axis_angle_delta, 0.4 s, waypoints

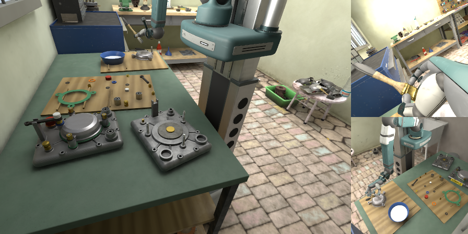R 153 -636 945, 65 -67 -36, -72 -69 -2, 11, tips 16 28 108, 18 63 109, 6 45 62. Base. Camera 558 629 1251, -41 -69 -59, -88 47 6

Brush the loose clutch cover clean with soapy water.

position: 3.7 0.9 -0.2; rotation: 0.04 0.25 0.97 4.0; gripper: 0.0; thumb: 0.0 1.1 -0.7; index: 0.2 -1.5 -0.8; middle: 0.0 0.0 0.0
base: 0.0 0.0 0.0
